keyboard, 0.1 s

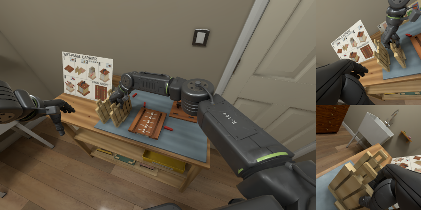R -215 450 444, 0 100 0, -99 0 16, 8, tips 13 26 104, 16 48 106, 3 46 105, -11 43 103, -23 42 92. L -315 318 249, 0 100 0, 22 0 -98, 81, tips 13 10 103, 18 -89 104, 3 -89 105, -11 -90 102, -24 -87 86. Base. Head -12 44. Camera 561, 0 70 72, 100 0 0

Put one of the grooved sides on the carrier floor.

R> d1 r12 s7 x8 L> d2 r4 w19 q4 x13 thumb 0 -3 0 index 0 4 0 middle 0 4 0 ring 0 5 0 little 0 2 1
